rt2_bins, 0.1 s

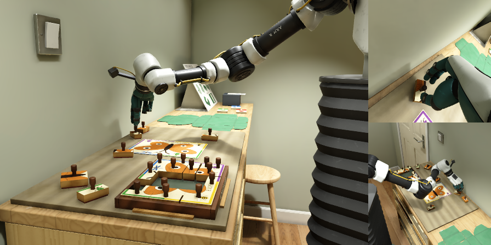R 291 -704 72, 6 -10 -99, -60 -80 5, 26, tips 14 26 124, 24 67 126, 6 67 125, -10 40 66, -22 39 60. Base. Camera 970 163 277, -72 -67 -19, -68 73 1

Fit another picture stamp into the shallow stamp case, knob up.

0 128 128 128 128 128 128 199 129 132 128 128 124 128 128 124 128 128 128 128 128 128 128 128 128 128
